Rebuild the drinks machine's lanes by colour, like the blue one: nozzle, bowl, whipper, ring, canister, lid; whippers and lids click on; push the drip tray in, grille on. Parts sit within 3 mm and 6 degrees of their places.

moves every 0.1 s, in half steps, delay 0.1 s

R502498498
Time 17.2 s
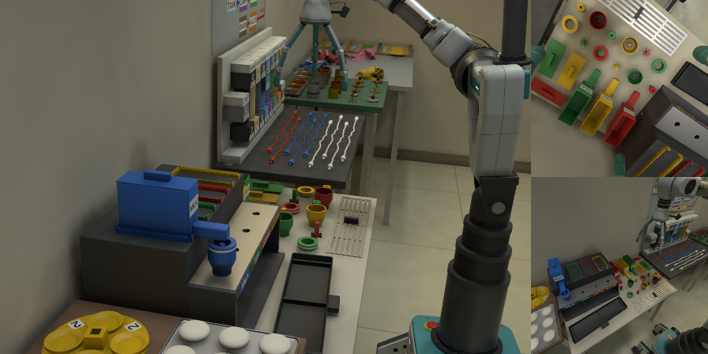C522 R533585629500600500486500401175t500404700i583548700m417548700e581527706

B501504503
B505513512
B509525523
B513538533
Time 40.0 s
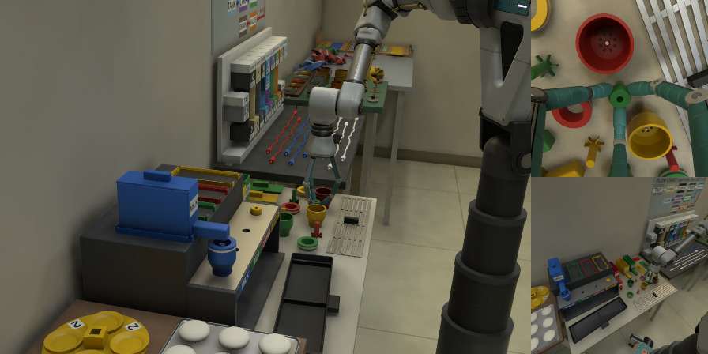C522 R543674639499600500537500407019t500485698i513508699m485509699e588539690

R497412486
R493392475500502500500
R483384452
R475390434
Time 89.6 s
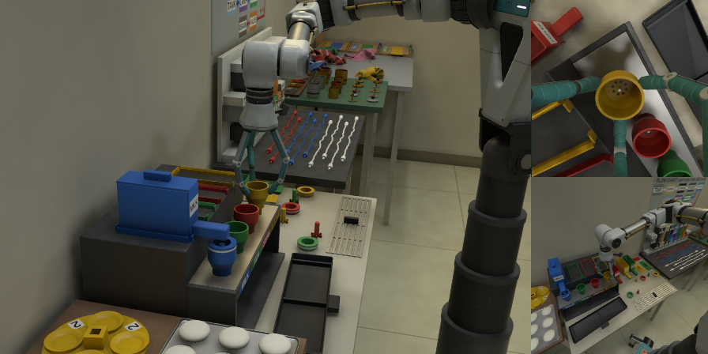C522 R500633565500600500529500404047t500470698i526516699m474516699e537543648

R502510498
R504510497
R504510497
R504510499
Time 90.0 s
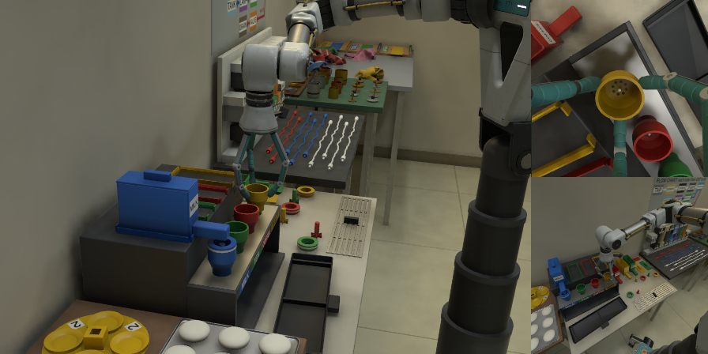C522 R500635565500600499529500404047t500470698i526516699m474516699e537543647

R502510500
R502510498
R502510498
R504508497
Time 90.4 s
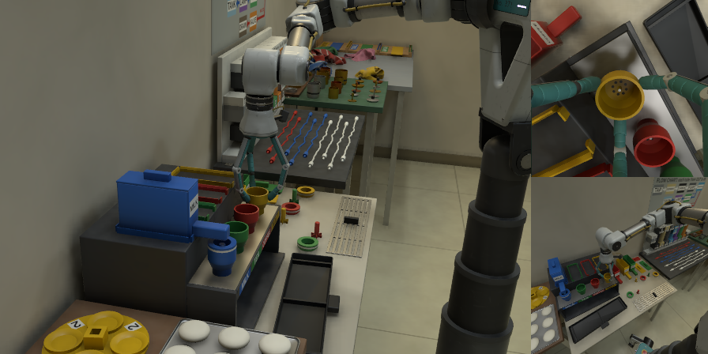C522 R500637566500600500529500404047t500470698i526516699m474516699e537544647

hold
hold
R502498498
hold
hold
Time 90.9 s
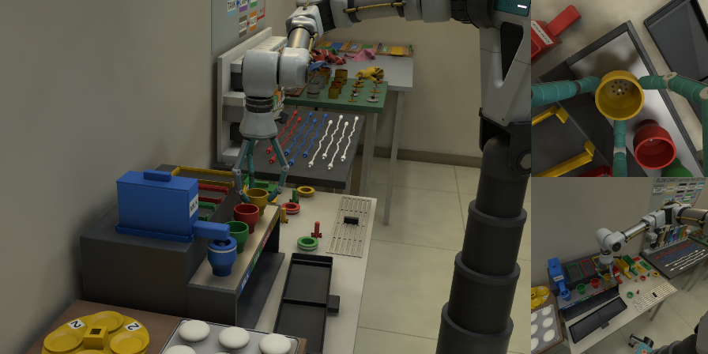C522 R500638565500600499529500404047t500470698i526516699m474515699e537544647

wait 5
Rt500516496i476486492m522488493
Rt500508499i489493497m511494498
R504502499t500499500i500500501m500500501
Ri501501500m499500500
Rt500499500i501501500m499501500
Rt500498500i501501500m499501500
Rt500497500i502501500m498501500
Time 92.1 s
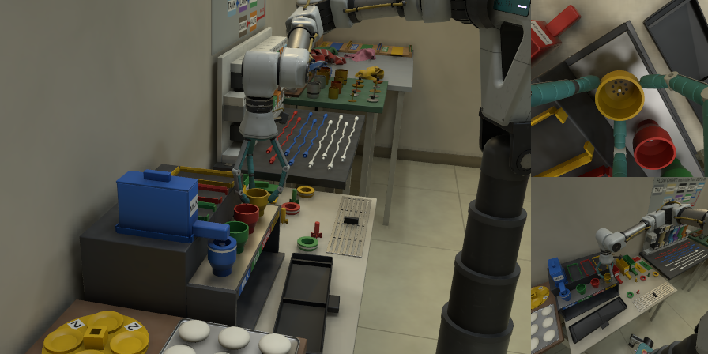C522 R500638565500600499529500404052t500468699i528517699m473517699e537544647

Rt500494500i505502500m495502500
Rm495502500
Rt500497501
hold
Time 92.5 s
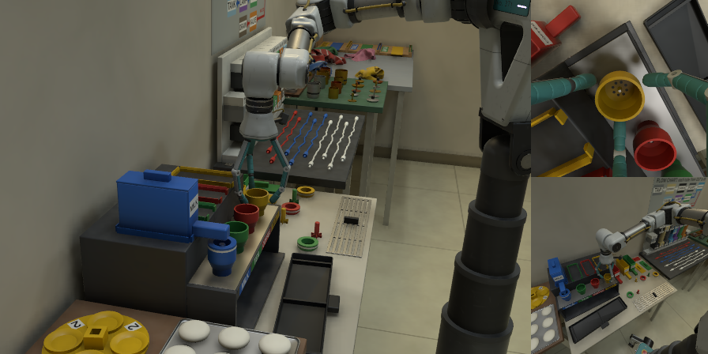C522 R500639566500600499529500404061t500462699i532519699m468518699e537544647

R502484498
R502462498
R505434507
R510414522
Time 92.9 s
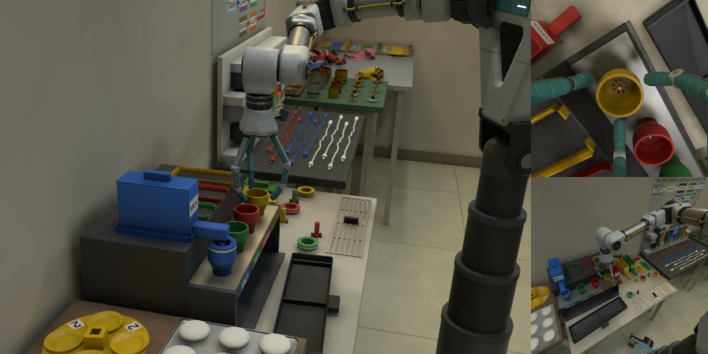C522 R500634566500600499529499404063t500461700i533519699m467519699e537542648

R512422528
R508448519
R505476507
hold
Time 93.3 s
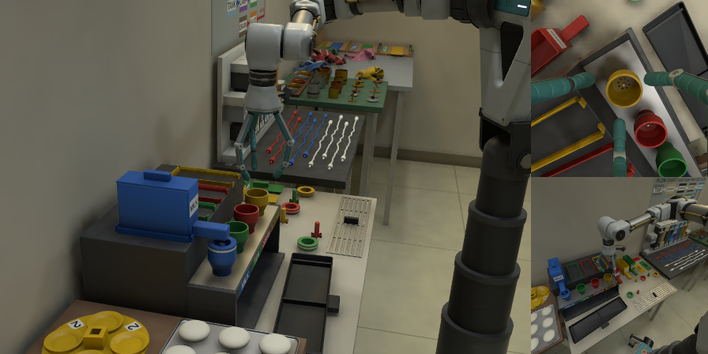C522 R501624569499600499529499404063t500461700i533519699m467519699e539538652

hold
R505500505t500501500
R513510538t500507500i495497500m505497500
R525524577500502500500t500512500i490494500m510494500
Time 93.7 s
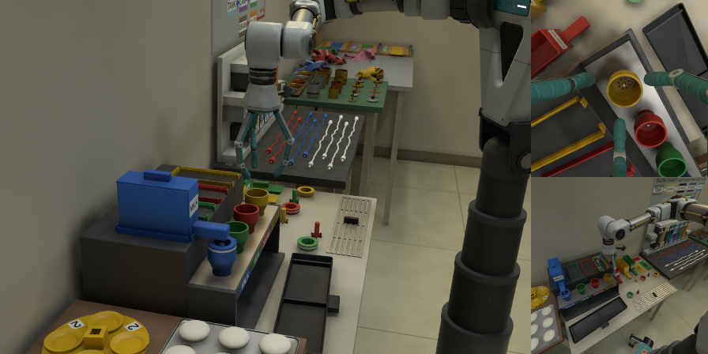C522 R502625571500600500529500404061t500464700i532519699m468519699e540538653

R535536607t500513500i490494500m510494500e565500583
R537544619t500512500i490494500m510494500
R539548619500502500500t500506500i496498500m504498500
R537550617t500503500i496498500m504498500
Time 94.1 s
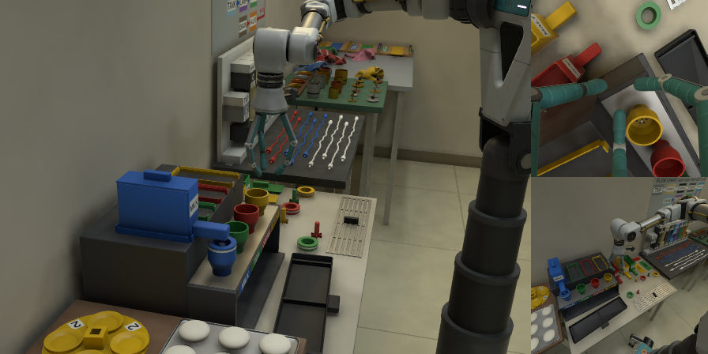C522 R507632589500600499528499404031t500479700i520511699m480511699e552538668

R537550617502502500500t500503499i497498499m503498499
R539548619t500509497i490494497m510494497
R539550619t500501500i499500500m501500500
R539550619t500497501i501501501m498501501
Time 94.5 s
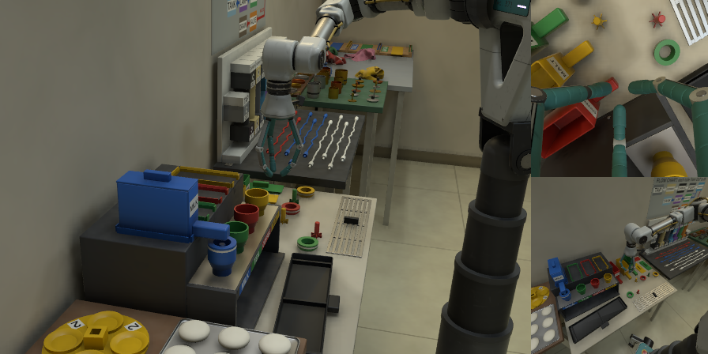C522 R512639607500600500527500404018t500485698i514508698m487508698e562539676

R537550619500502500500m496502502
R537548619
R537550619
R537548619502502502500
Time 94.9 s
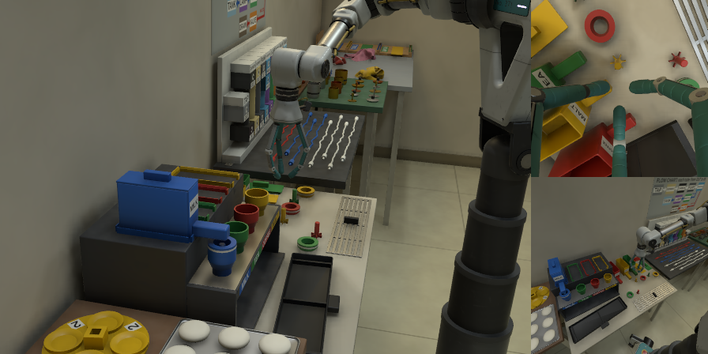C522 R518648627500600499526499404026t500480699i517510699m483510699e576538685

R537548619
R537550617
R536552613500502500500
R532554604
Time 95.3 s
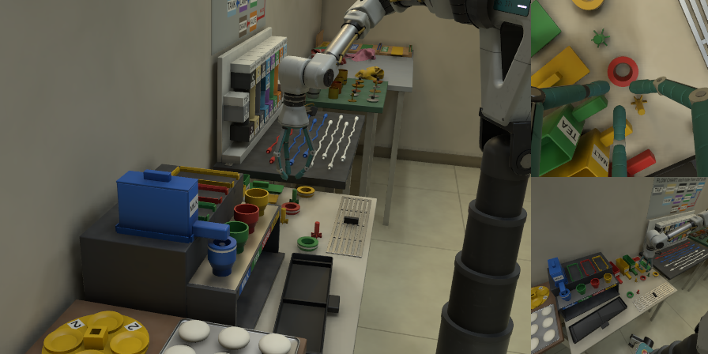C522 R525658649500600500525500403026t500480699i517510699m483510699e589534691

R525554577
R518550550502502502500
R510534522
hold
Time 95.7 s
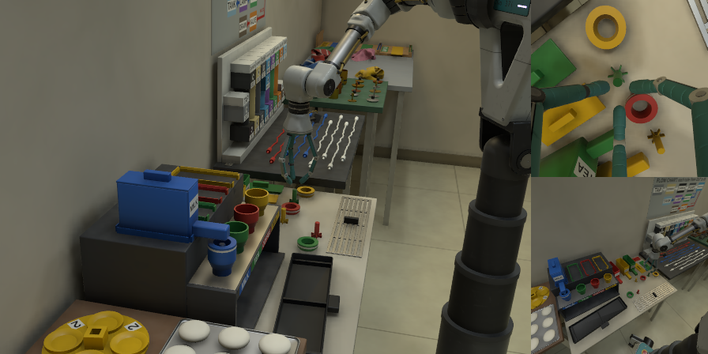C522 R528666659500600500524500403026t500480699i517510699m483510699e592534692

hold
R502498500500500500500
hold
hold
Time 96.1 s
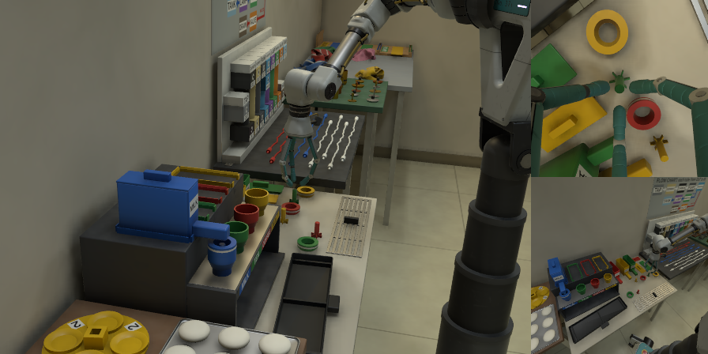C522 R528667660500600500524500403026t500480699i517510699m483510699e591535692

hold
R502512498
R501528496
R501536496
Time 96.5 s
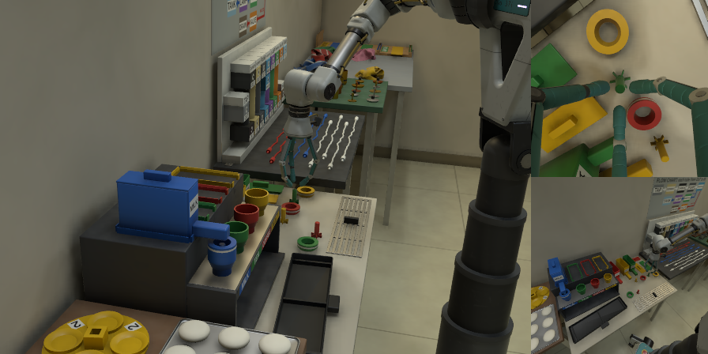C522 R528668660500600500524500403026t500480699i517510699m483510699e591535692

R503532495
R504520497
hold
hold
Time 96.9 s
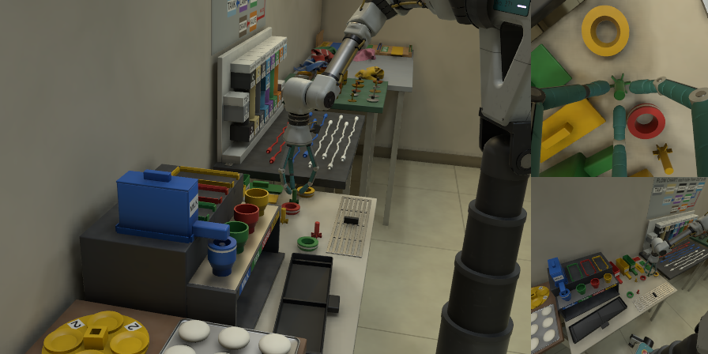C522 R528674660500600500524500403026t500480699i517510699m483510699e588538690

hold
hold
Rt500505500i496498500m504498500
hold
Rt500505500i496498500m504498500
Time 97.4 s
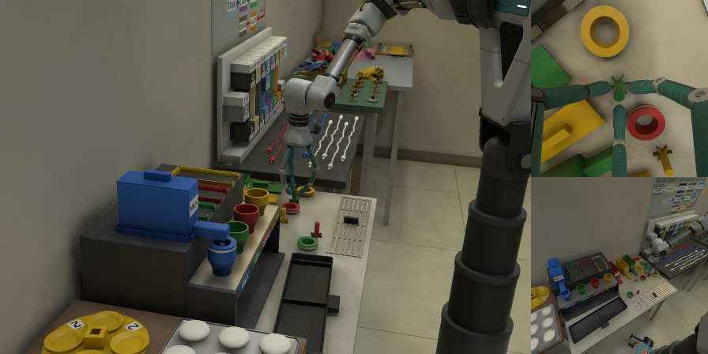C522 R528674660500600500524500403019t500484699i514508699m486508699e588538690

Rt500505500i496498500m504498500
Rt500505500i497498500m504498500
Rt500505500i497498500m504497500
Rt500505500i496498500m504497500
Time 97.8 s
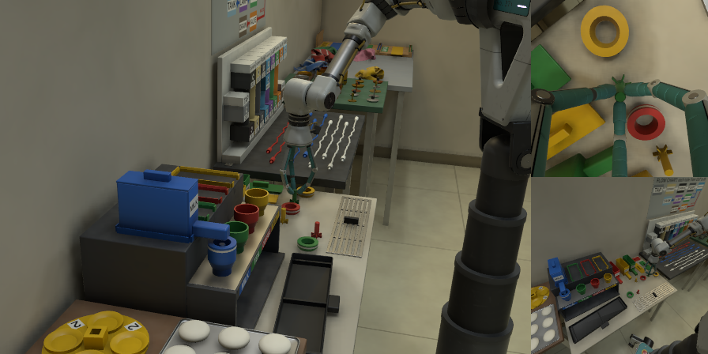C522 R528674660500600500524500403011t500489700i511507699m489507700e588538690

Rt500502499i498499499m502498499
R502498500t500505497i493496497m508495496
Rt500507497i491494496m510494495
hold
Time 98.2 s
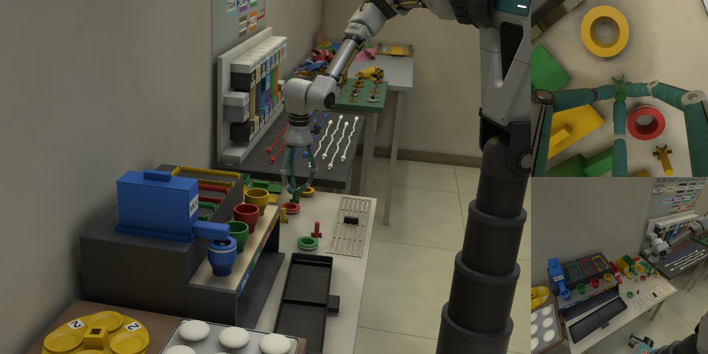C522 R528674660500600500524500403009t500490699i510506699m490506699e588538690

Rm509495497
hold
hold
R502472498
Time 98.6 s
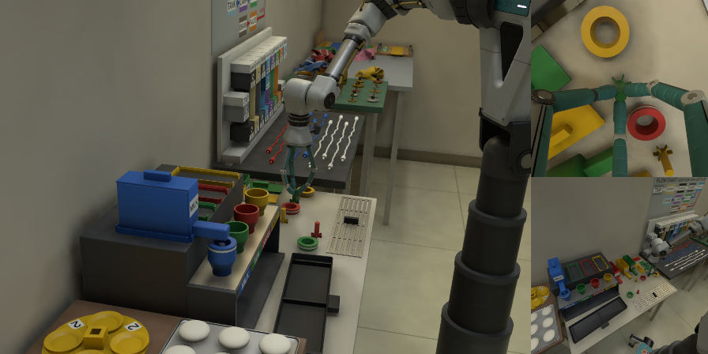C522 R528674660500600500524500403008t500491699i510506699m491506699e588538690

R501444496
R497410484
R494390469
R486394436500498500500
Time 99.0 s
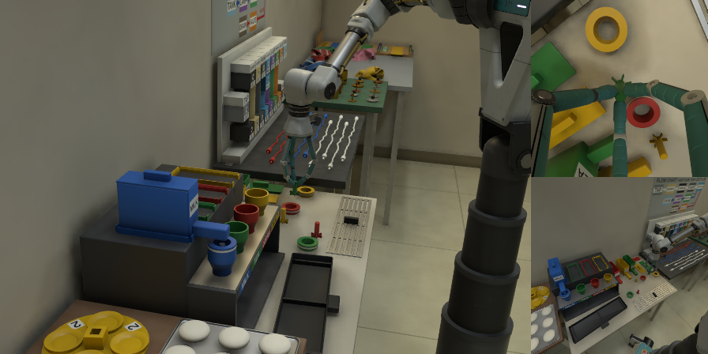C522 R528665659500600500524500403008t500491699i510506699m491506699e591535692

R478410406
R471428383
R467438372e439514479
R466444368e427514471
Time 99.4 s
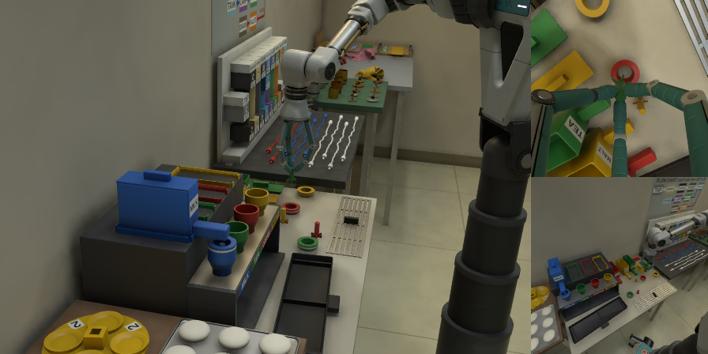C522 R524650644500600500525500403008t500491699i510506699m491506699e591533692

R466444368500498500500e420514465
R468446368e417510461
R468446368e414512454
R468446368
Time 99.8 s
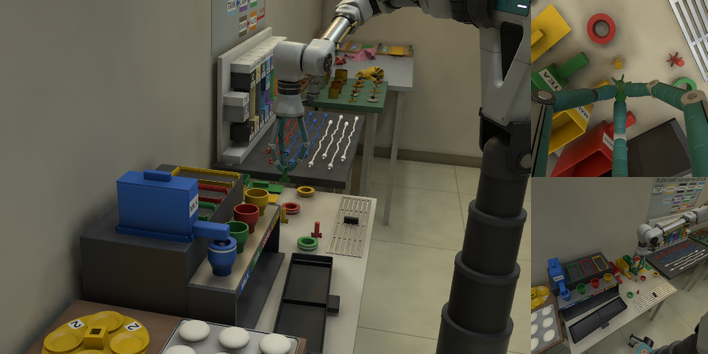C522 R518642622500600500526501403008t500491699i510506699m491506699e577536686

R466444368
R468446368
R468446368498498500500
R468446368
